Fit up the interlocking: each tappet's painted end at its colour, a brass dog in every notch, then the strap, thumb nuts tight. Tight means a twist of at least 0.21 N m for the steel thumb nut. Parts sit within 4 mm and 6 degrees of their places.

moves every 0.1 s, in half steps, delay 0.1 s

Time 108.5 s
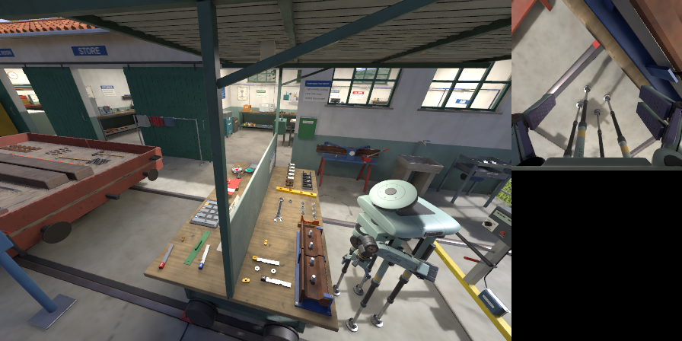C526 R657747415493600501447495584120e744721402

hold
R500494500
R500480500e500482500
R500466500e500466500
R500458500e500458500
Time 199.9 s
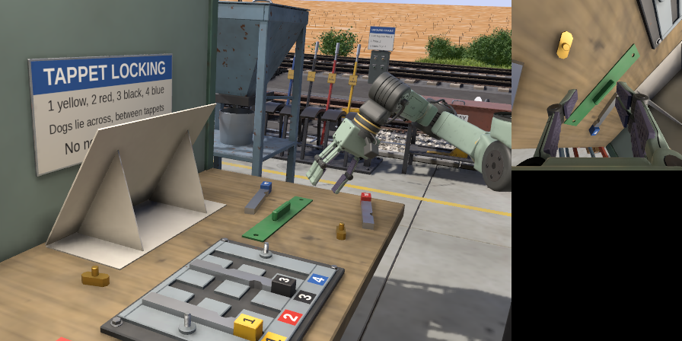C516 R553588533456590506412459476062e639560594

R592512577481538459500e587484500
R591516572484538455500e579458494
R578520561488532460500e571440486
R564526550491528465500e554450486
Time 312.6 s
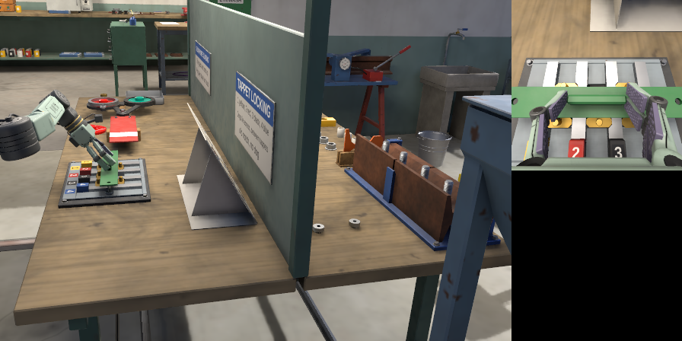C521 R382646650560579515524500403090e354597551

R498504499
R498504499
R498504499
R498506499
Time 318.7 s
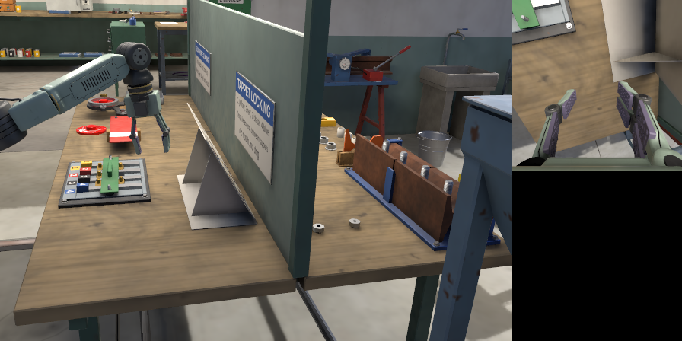C521 R435609569515599503599485501066e360582517

B507460470
B507459469
B507458468
R499500502500498500500 B508457467
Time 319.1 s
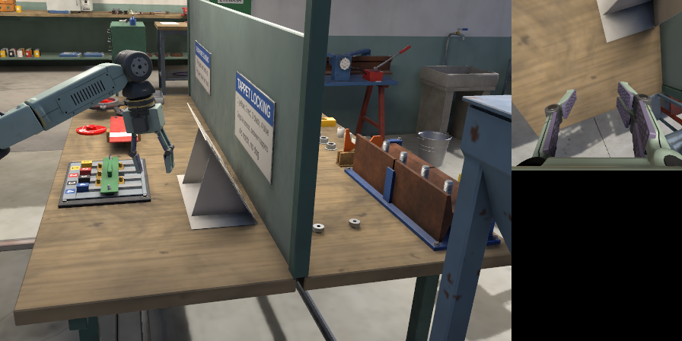C521 R443609532515599502599485491066e362582486

B508456466
R501500498 B508456466
B508456467
B508456467
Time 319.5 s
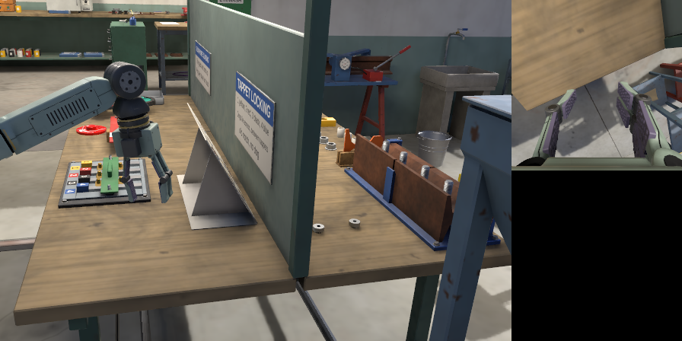C521 R447609489515599500597485482066e362582453

B508457468
B508457468
B507460469
B507461470
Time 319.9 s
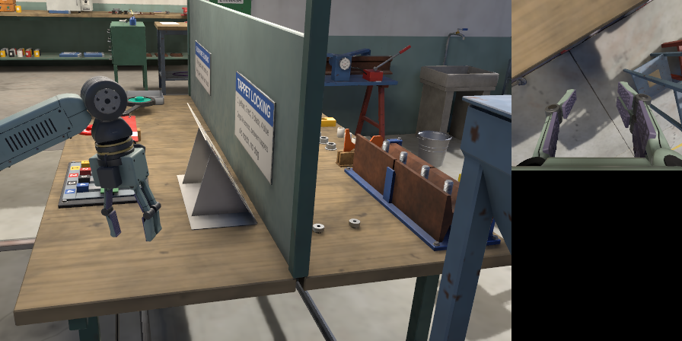C521 R447609449515599499595485473066e359582421

B507462471
B507465473
B506467475
B506470477
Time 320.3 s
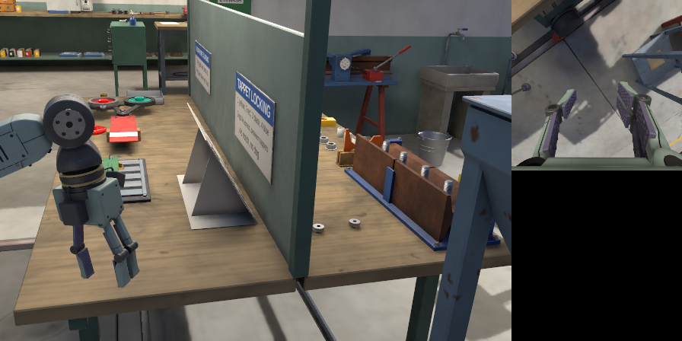C521 R443609416515599498592485465066e353582395

B505473480
B505476482
B504480485
B503483487
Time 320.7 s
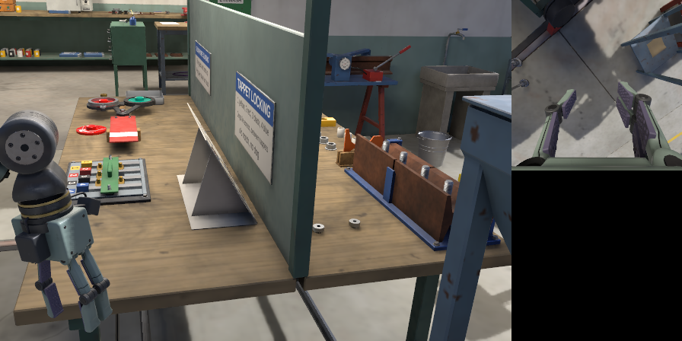C521 R439609393515599497590485460066e349582377

B502487490
B502491493
B501495496
B501498499
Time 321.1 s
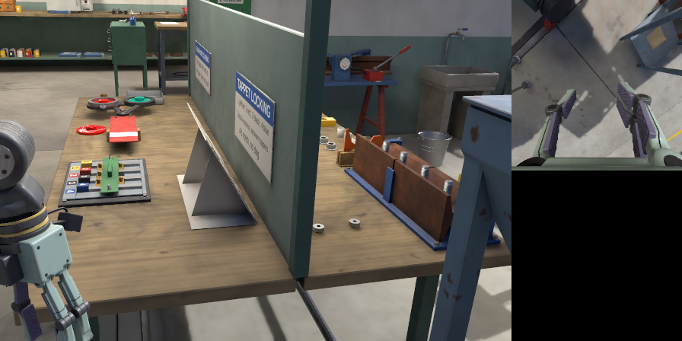C521 R437609384515599497589485457066e346582370

B503499502
B507497505
B512495508
B517493512
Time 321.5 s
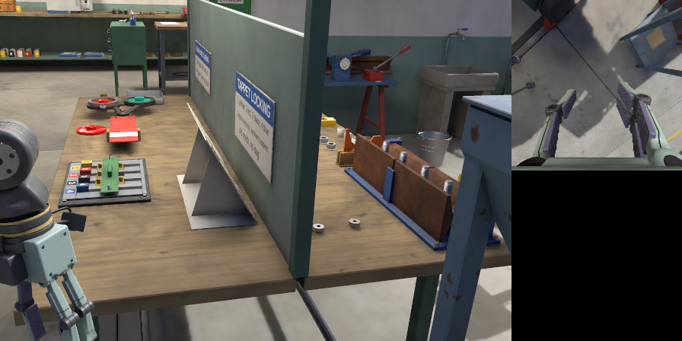C521 R440609385515599497590485459066e349582370

B521491515
B525489518
B529487521
B532486523
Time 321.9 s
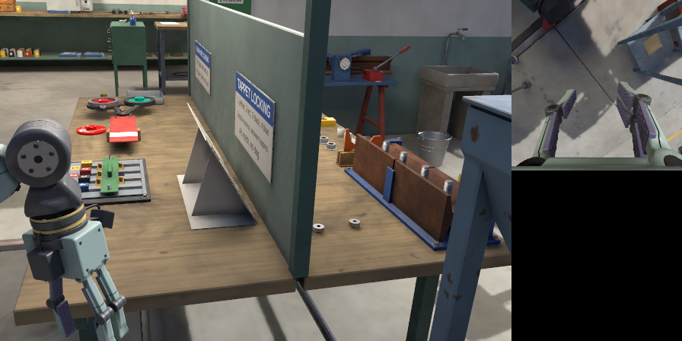C521 R452609388515599497592485464066e362582369

B536485525
B541484529
B545482532
B548480534
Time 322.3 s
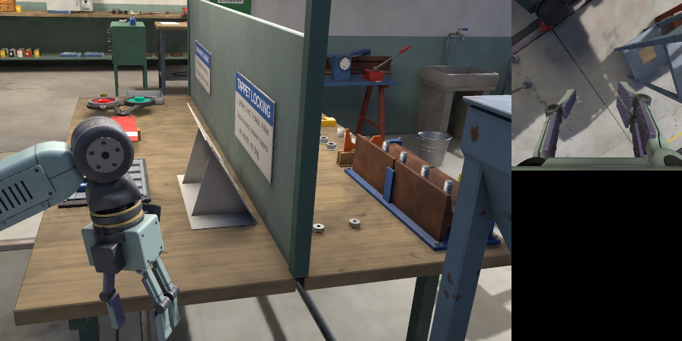C521 R470608395515599499595485472066e382582368

B550480535
B555478539
B557478540
B559477542
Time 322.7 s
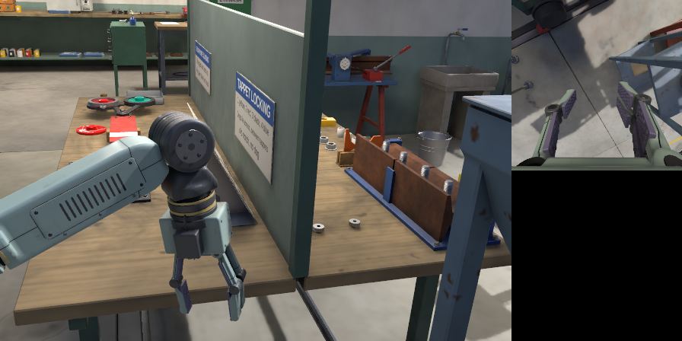C521 R494609407515599500597485483066e409582370

B560476543
B563475545
B565474546
B568473547
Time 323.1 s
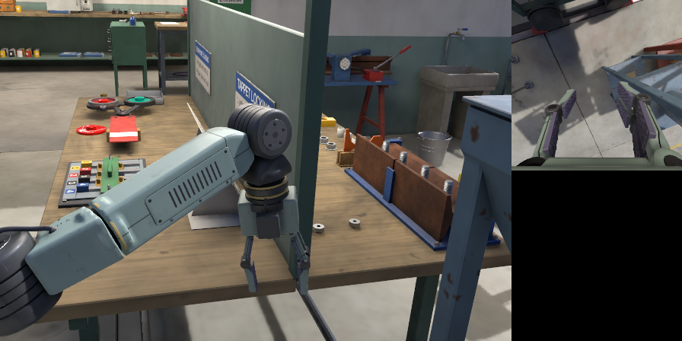C521 R519608424515599502599485496066e440582376

B568474547
B568474548
B568473549
B569473549
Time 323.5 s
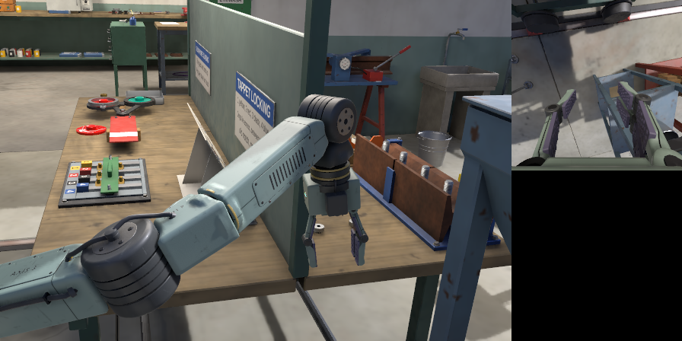C521 R543609446514599504598485511066e473582387

R500500500 B570473550
B570473549
B568473547
B568473548
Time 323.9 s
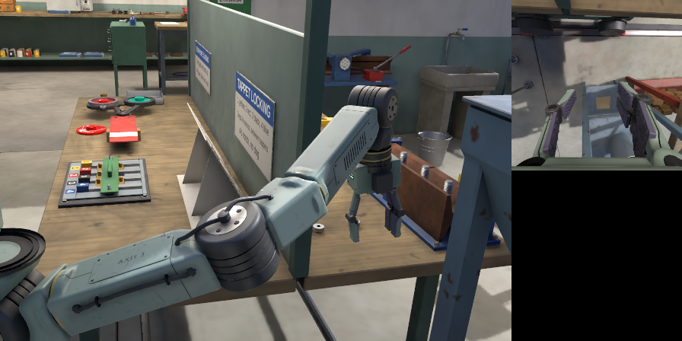C521 R565608472513599507596485525066e504582403

B565475546
B564475545
B563475545
B561476544
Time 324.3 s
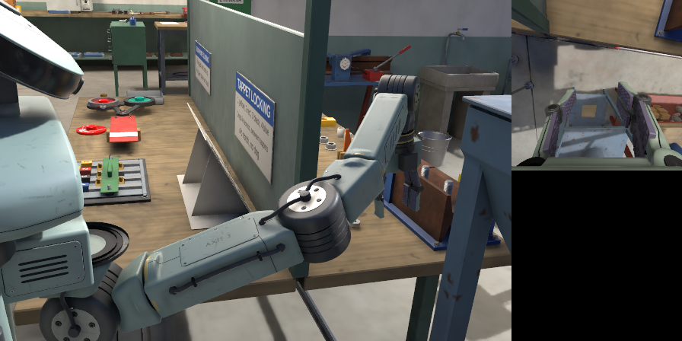C521 R581609499512599508591485539066e531582422

B558477541
B555478539
B554478538
B551480536
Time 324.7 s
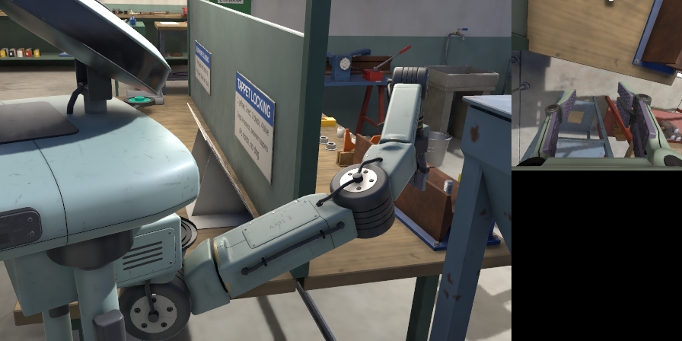C521 R592608525511599510586485549066e552582442

B546481533
B542483530
B539484527
B535485525
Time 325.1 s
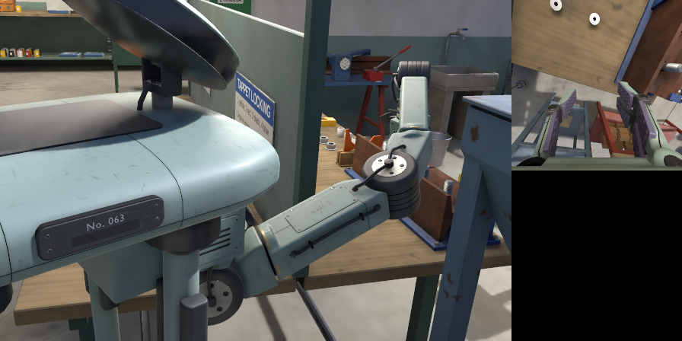C521 R599609545510599511581485557066e566582459

B532487523
B528489520
B523490516
B519491514
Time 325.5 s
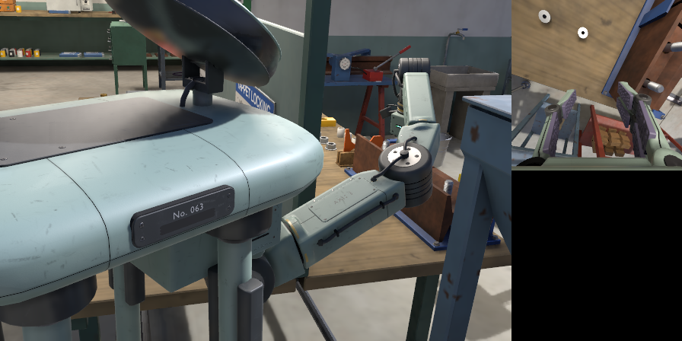C521 R602609559509599511577486562066e574582471

B515493511
B510496507
B505498504
hold
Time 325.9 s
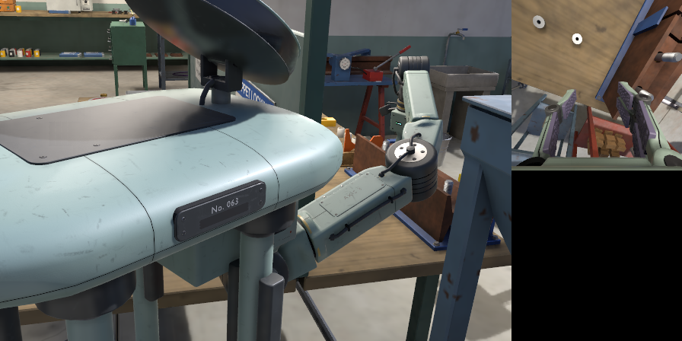C521 R603609564509599512575485564066e577582475

hold
hold
hold
R496508505498492499500
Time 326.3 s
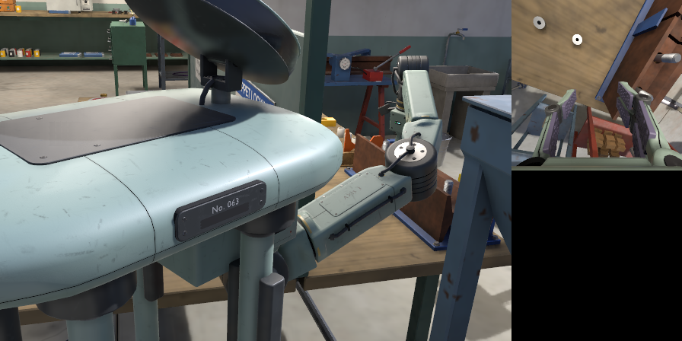C521 R602609564509599512575485564066e577582475

R488518508496482498500
R481530513494468499500
R475542517494456499500
R468550521492446498500
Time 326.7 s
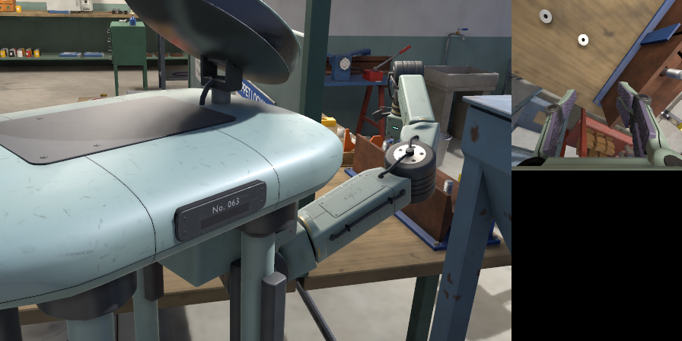C521 R599615567508599510559488580066e578585477

R466554522492440498500
R463554523492440498500
R466556522492440498500
R463558523491438500500
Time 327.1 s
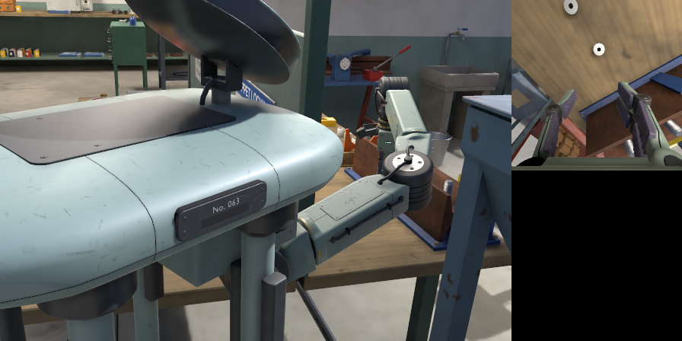C521 R591627571505600506517493598066e578591481

R465556523493440501500
R465554523495440502500
R466552522495442502500
R468550521495446502500
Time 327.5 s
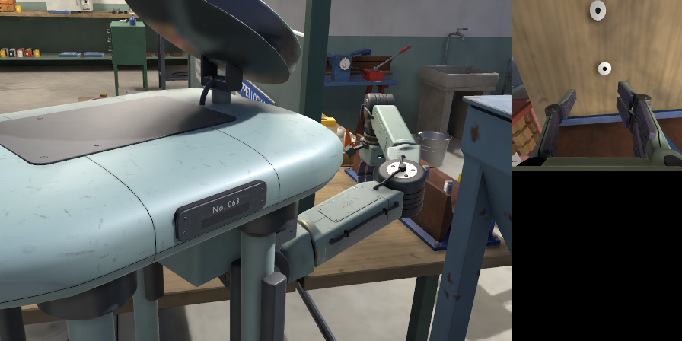C521 R583639576502600503471498596066e576597487

R472544518495452502500
R478532514497464501500
R487520509499478502500
hold
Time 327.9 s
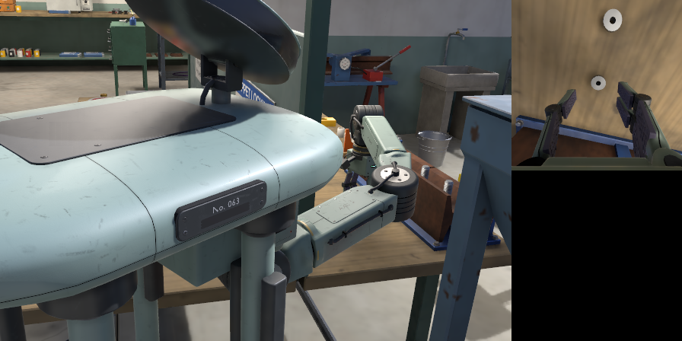C521 R578647580500600500446500584066e575601490

R499502502500498500500
hold
hold
R500514500500500500480
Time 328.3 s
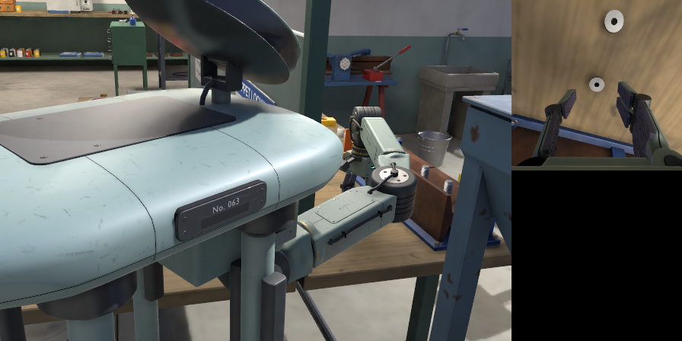C521 R578647580500600500445500583066e575601491

R500530500
R501540498
R500540500
R500538500
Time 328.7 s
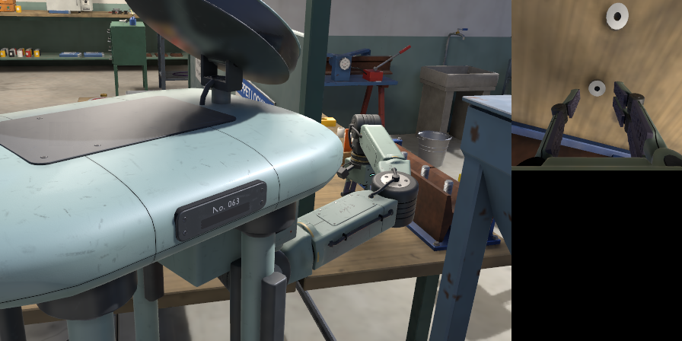C521 R578654580500600500445500583046e576605490

R500534500
R500528500
R500522500
hold
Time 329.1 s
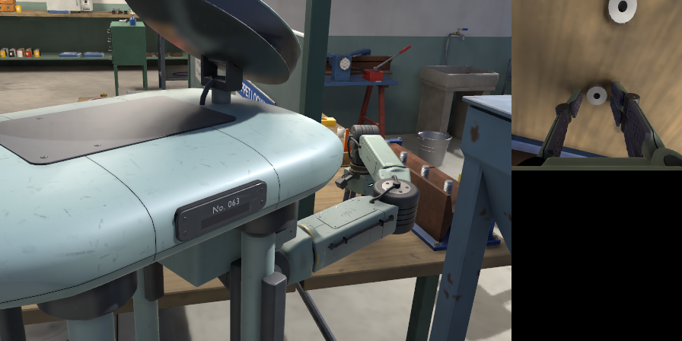C521 R578661580500600500445500583046e576608490

hold
R500500500500500500460
R500500500500500500460
R500500500500500500460
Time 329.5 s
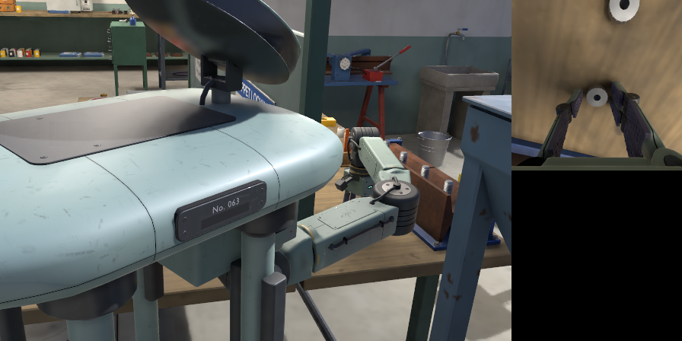C521 R578661580500600500445500583040e576608490

R500500500500500500460
Re498506504
hold
hold
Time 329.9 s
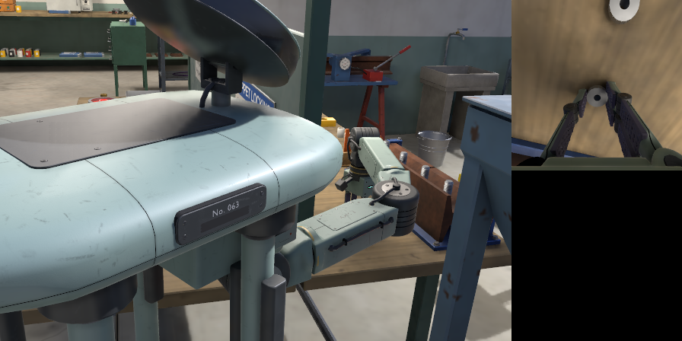C521 R578661580500600500445500583030e576609490

hold
hold
hold
R500482500
R500460500
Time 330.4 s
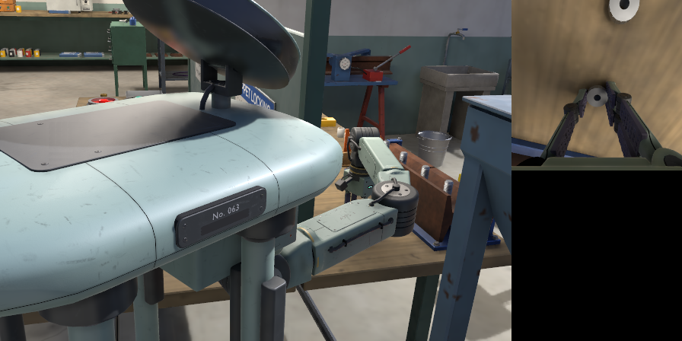C521 R578661580500600500445500583029e576609490

R502434496
R504416491
R513410477501500498500
R524414458502500496500
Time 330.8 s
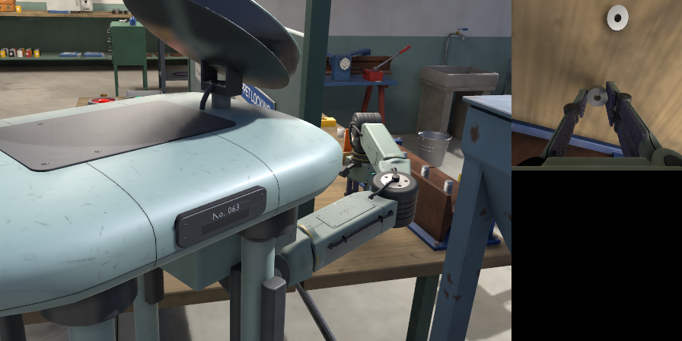C521 R579646578500600500445500583029e576600488

R536428437502500496500
R549440423502500496500
R559448421503500497500
R567450427504500495500
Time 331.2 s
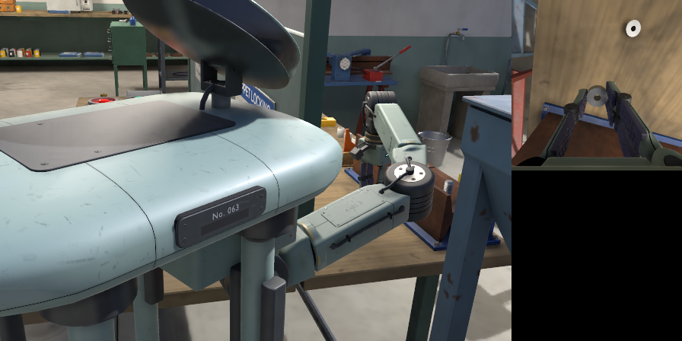C521 R588631564504600503445500583029e582593473

R575450433503500495500
R581450439503500495500
R587448446503500495500
R586452452503500493500
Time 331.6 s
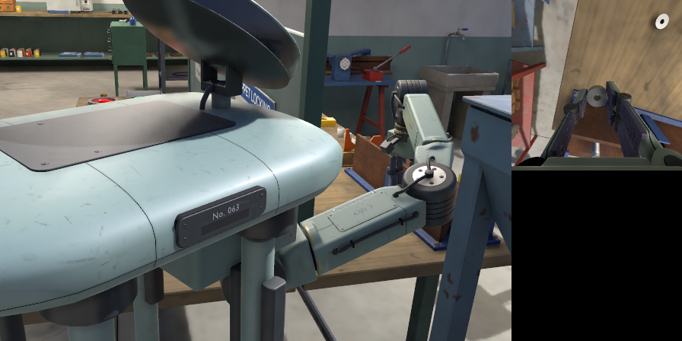C521 R605620550507600506445499583029e584588462

R585456460505500494500
R580460465504500495500
R562468476502500496500
R542478486500500496500
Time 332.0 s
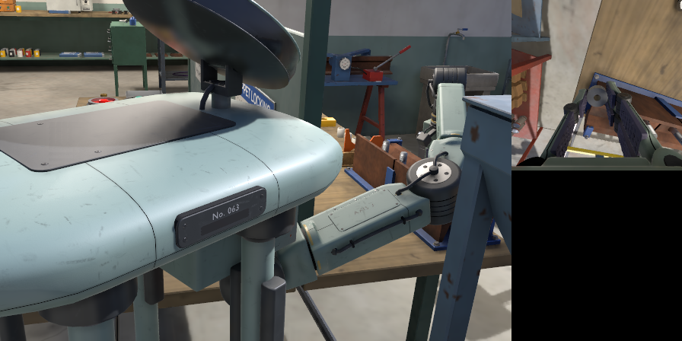C521 R623610541510599509445498583029e583584459

R520490496
R505498498501500498500
hold
hold
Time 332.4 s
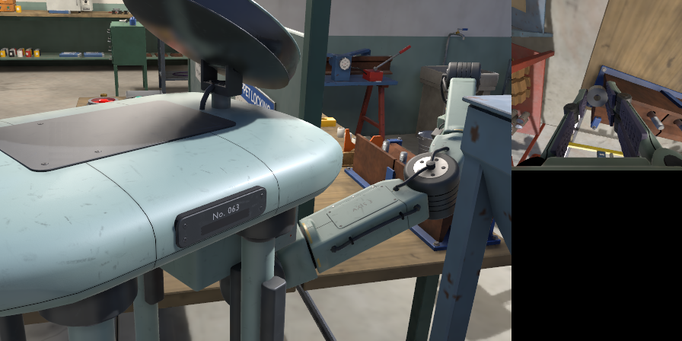C521 R626608540512599509445499583029e583584460

hold
hold
R497500501
R497500503
hold
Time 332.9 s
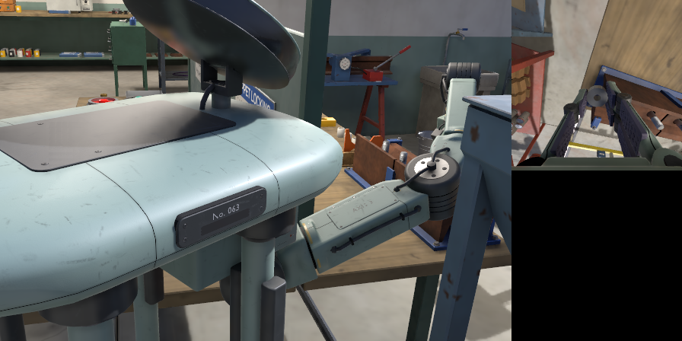C521 R626608540512599509445499583029e583584460

hold
hold
B498501500
B494502499
B487504498
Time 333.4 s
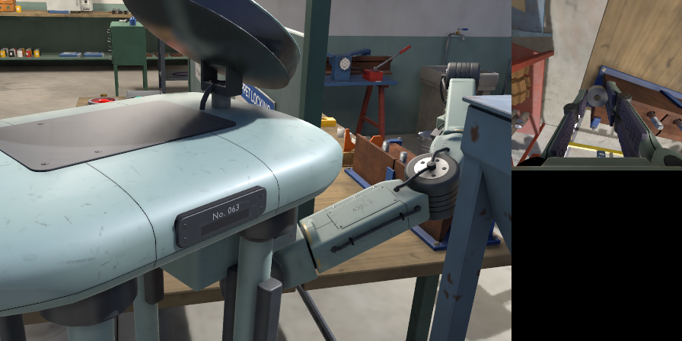C521 R626609540512599509445499583029e582584459

B479507497
B472509496
R498496499 B466511495
B461513495
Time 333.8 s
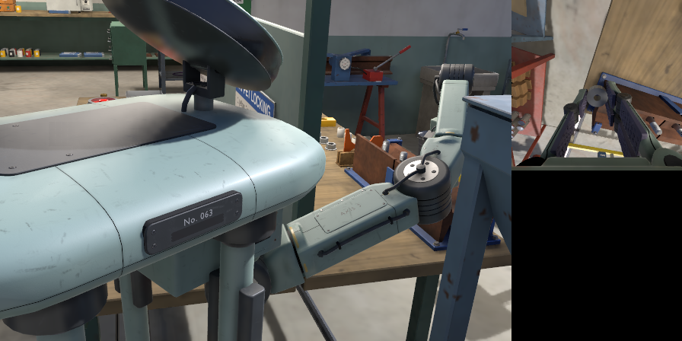C521 R618609534512599509445499584029e572584452

B455515494
B450517493
B446519492
B442520492
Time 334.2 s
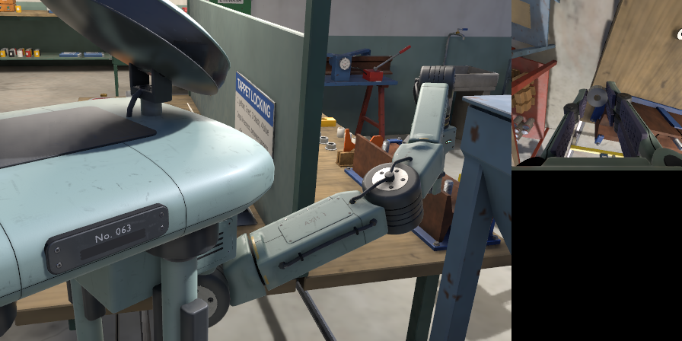C521 R601608521512599509447499585029e553584440

B438521491
B435522491
B434522491
B434522491
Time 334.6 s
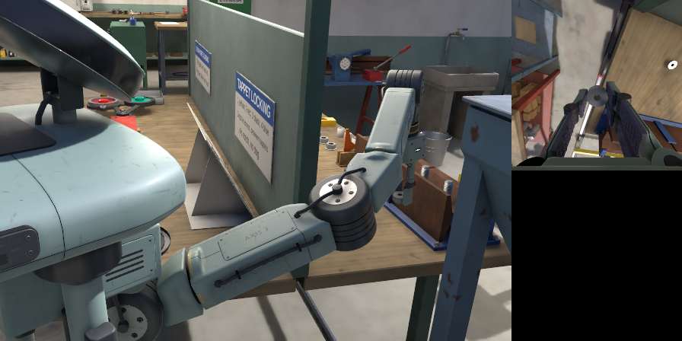C521 R578608504512599509449499586029e528584424

B432523490
B433523490
B433523490
B436522491
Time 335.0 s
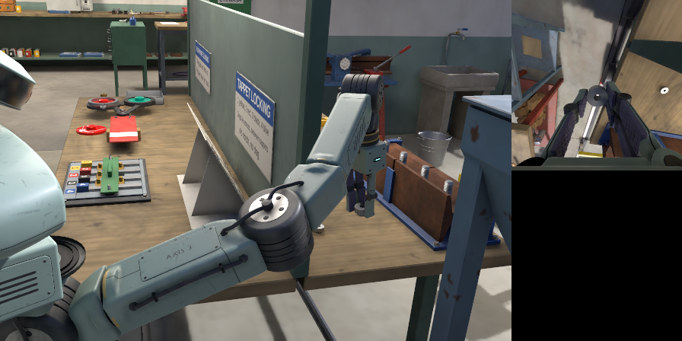C521 R553608486513599508452499588029e500584408

B439521492
B440520492
B445518492
B449517493
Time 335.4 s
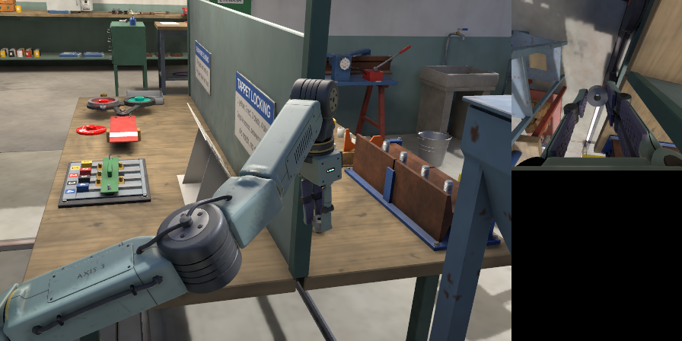C521 R530608471513599508454499589029e476584394

B455515494
B458514494
B465512495
B471510496
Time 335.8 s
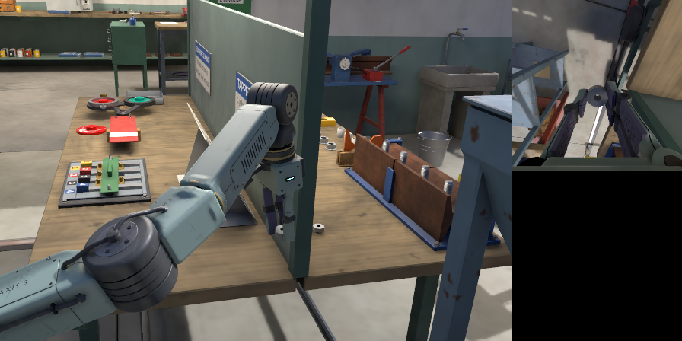C521 R513608460513599508456499590029e458584385

B478508497
B484505497
B490503498
B497502501
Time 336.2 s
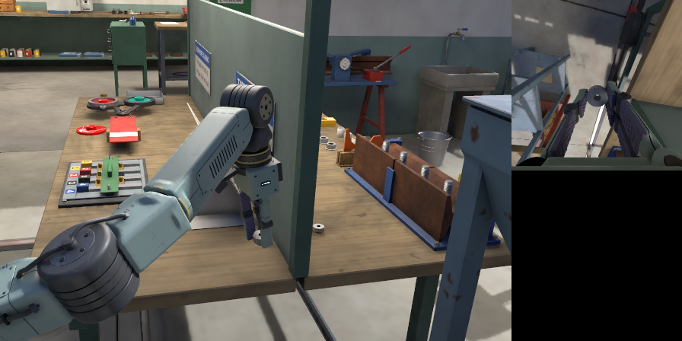C521 R505608456513599507457499590029e451584382

B503506509
B507513521
B510522534
B513529544
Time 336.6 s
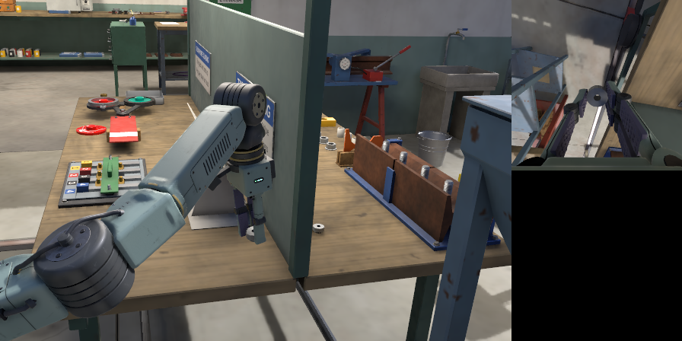C521 R500608467512599509453498588029e447584395

B515533551
B516537556
B516540560
B516539560
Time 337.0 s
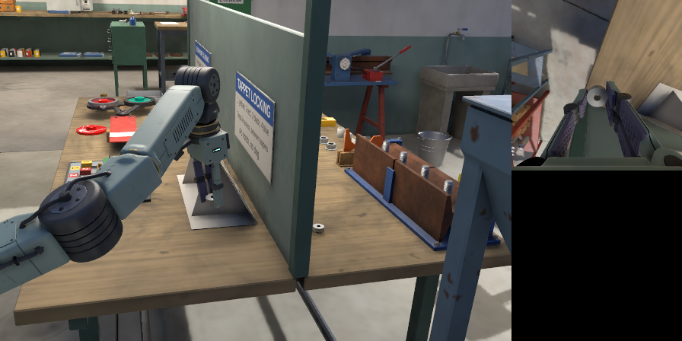C521 R472608509511599510440499580029e431584431

B516537558
B515534552
B513529544
B510522535
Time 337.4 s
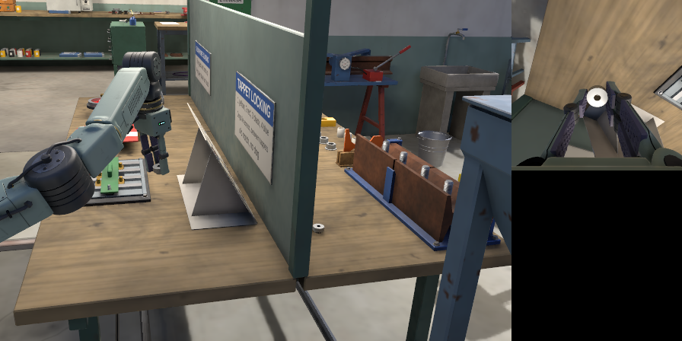C521 R436609549510599511427499568029e410584464

B506515523
B503507511
B506503501
B518505495
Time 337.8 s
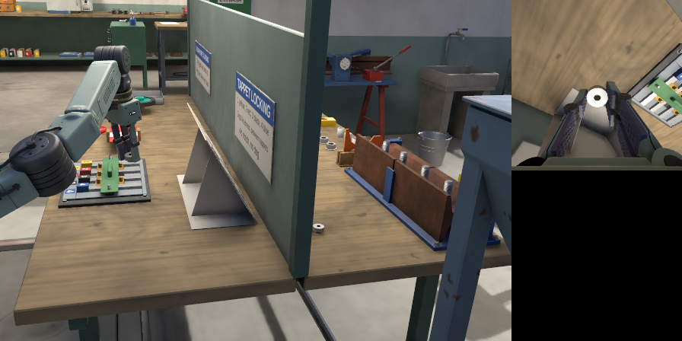C521 R422608561509599512423499564029e404584472

B533511493
B545515492
B550517491
B547516490
